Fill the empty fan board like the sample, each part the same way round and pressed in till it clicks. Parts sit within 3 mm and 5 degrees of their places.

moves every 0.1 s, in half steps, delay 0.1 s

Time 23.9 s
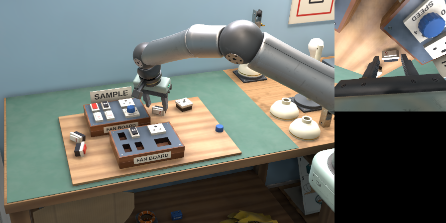C531 R493687564514593533407500537051e542597484

R502510503
R500504500
hold
R500500500500500500460
R500500500500500500460
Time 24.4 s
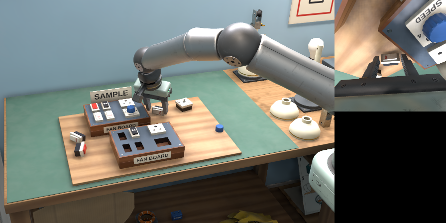C531 R493690564514593533407500538051e541598484

R500500500500500500460
R500500500500500500490
R500500500500500500490
R500500500500500500490
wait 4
R500470497
R499442491495502503500
R494434467478514510500
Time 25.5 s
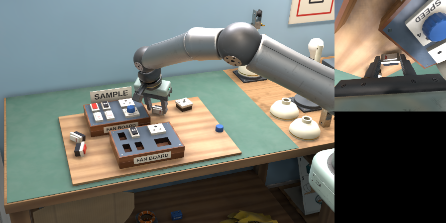C531 R493688564514593533407500537045e542597484

R490444444464526518500e529454521
R487456429456530524500e532454522
R487468421453532528500
R486474424454532532500
R487474421456532535500
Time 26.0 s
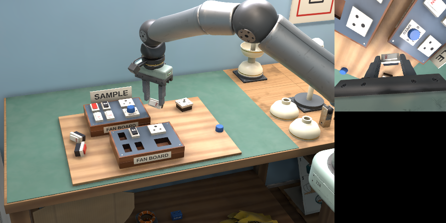C531 R490673549499600500418499557045e550583488

R487474421457534537500
R485474423461534539500
R485474423464532542500
R487474421466532546500
R485474423469532546500
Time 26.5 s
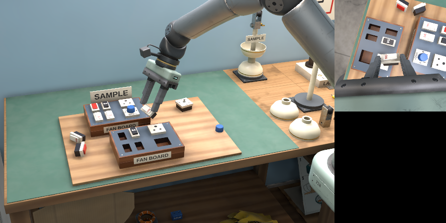C531 R486666527459586470440500580045e565568491

R486480424473532545500
R488510430479530544500
R490540441483526539500e485514517
R493556466490518524500
R496554491498508511500
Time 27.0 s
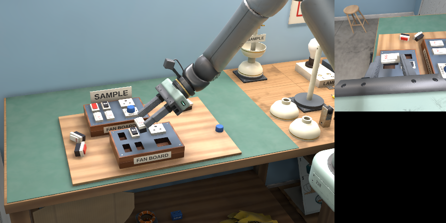C531 R483667507420553471466500594045e573562493

R498538497
R500516500
R500502500
hold
hold
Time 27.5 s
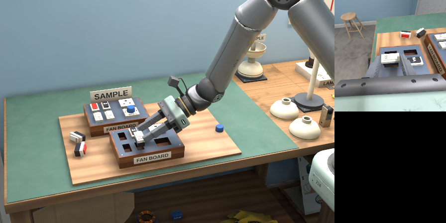C531 R483675506417549473469500595045e566568495

hold
R501508502
R501516502
R498518501
R500516500
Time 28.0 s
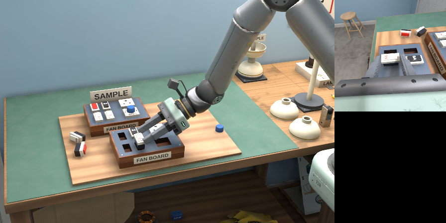C531 R483677506417549473469500595045e565569495

R500510500
hold
hold
R500510500
R500520500
R499524498499500496500
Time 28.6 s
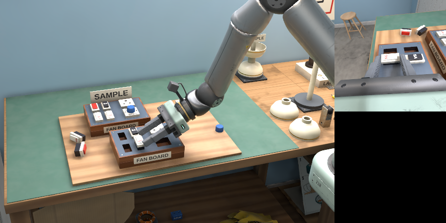C531 R482679506417548473469500595045e563570496

R497520500501500494500
R496526498503500491500
R494528499502500489500
R496522498503500493500
hold
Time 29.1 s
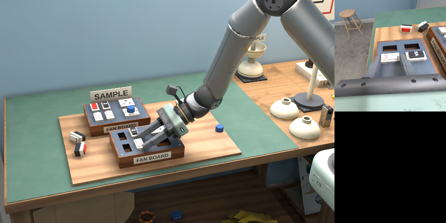C531 R482682506418551473469500595045e562572496

hold
R497510500500500497500
R500502500500500500500
R500498500
R500496500
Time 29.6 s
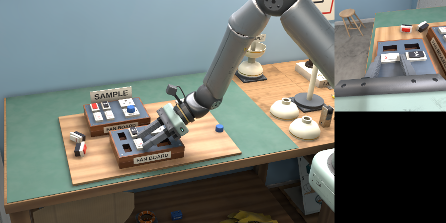C531 R482682506418550473469500595045e562572496

hold
hold
R500496500498500501510
R500496500500500503507
hold
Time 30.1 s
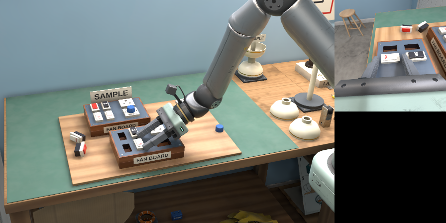C531 R482681506418550473469500595054e563571496

R500502500500500500500
hold
hold
R501472502500500497500
R503446505501504494510
R513456525506516477500
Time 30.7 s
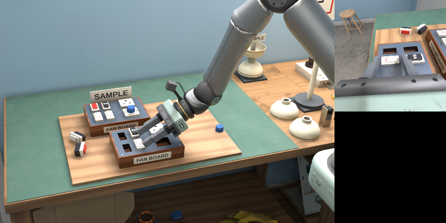C531 R482677506418551474469500595052e564570496

R520482542509526460500
R520490547509526460500
R517496542506524464500
R516498540504522468500
R518502543503518476500
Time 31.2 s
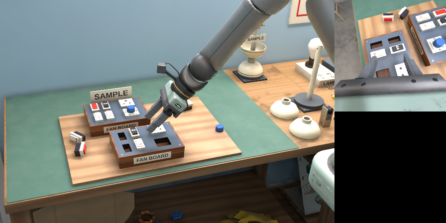C531 R487672517436576494491500600062e576560491

R520510547501512484500
R513512530500506490500
hold
R500500500500500500500
hold
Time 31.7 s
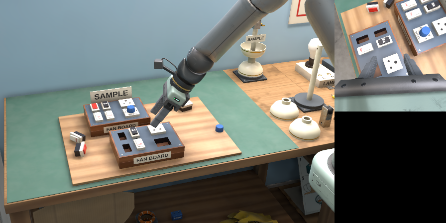C531 R490674524444583499498500600062e575560490

hold
hold
B507500500
B520500500
B534500500
B546500501
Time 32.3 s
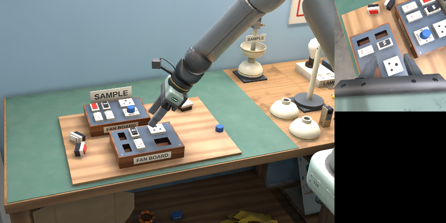C531 R487674523444583499498500600062e572560489

B554500501
B558500500
B557500500
B552500501
B543500501
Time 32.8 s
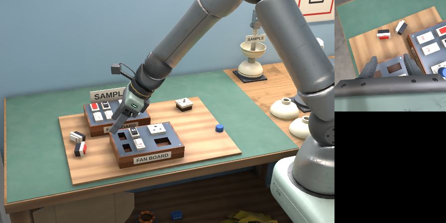C531 R459674514444583499498500600062e544560480

B531500500
B517500500
hold
hold
hold
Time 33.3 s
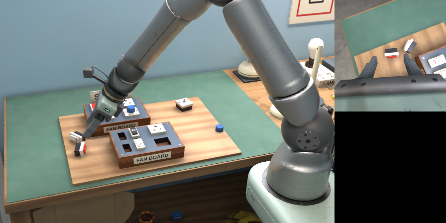C531 R444674509444583499498500600062e529560475

hold
hold
R497530502
R492562503
R487572502
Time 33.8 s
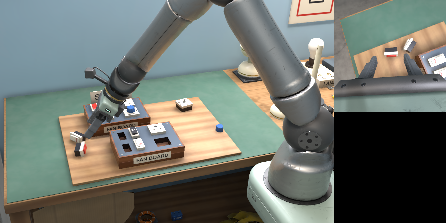C531 R445676510444583499498500600062e528561476

R486562500
R486548500
R488532501
R494514499
R500504500
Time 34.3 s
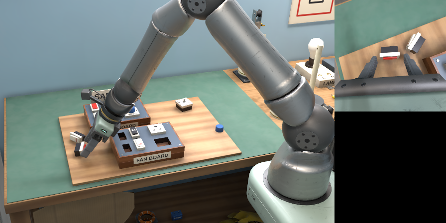C531 R441692510444583499498500600062e519570482

hold
R500500500500502500460
R500500500500500500460
R500502500500500500460
R500502500500500500490
